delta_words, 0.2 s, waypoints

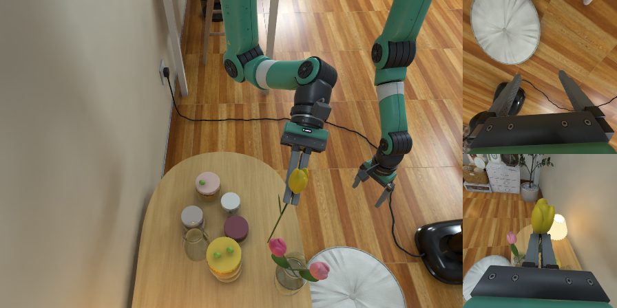R 102 538 281, -23 46 -86, -97 -10 21, 3. L 420 925 495, -1 100 -9, -58 6 81, 80. Base. Camera 991, -2 81 58, 100 2 0

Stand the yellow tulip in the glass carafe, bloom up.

R right 68 down 5 near 20 tipaway 2 ccw 8 tipleft 4 open 2 L right 0 tipaway 0
